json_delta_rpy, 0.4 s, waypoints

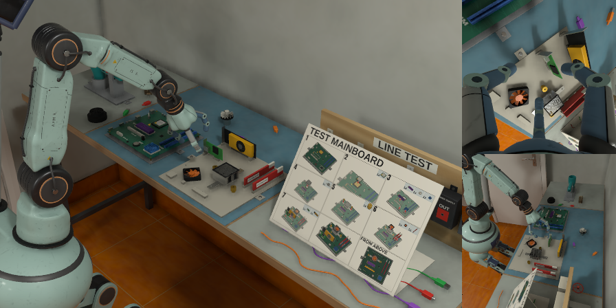R 462 -54 91, 44 -4 -90, 44 -86 26, 82, tips 0 -49 146, 42 24 147, -42 25 146. Base. Camera -658 -1385 1148, 58 61 -54, 72 -69 0

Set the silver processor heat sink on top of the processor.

{"arm": {"position": {"x": 1.2, "y": -81.3, "z": 2.1}, "rotation": {"roll": 2.7, "pitch": 17.1, "yaw": -17.5}, "thumb": {"thumb_x": 0.0, "thumb_y": -0.1, "thumb_z": 0.0}, "index": {"index_x": 0.0, "index_y": 0.5, "index_z": 0.2}, "middle": {"middle_x": 0.2, "middle_y": 0.0, "middle_z": 0.1}}, "base": {"forward": 0.1, "left": 0.0, "turn_left": 0.0}}
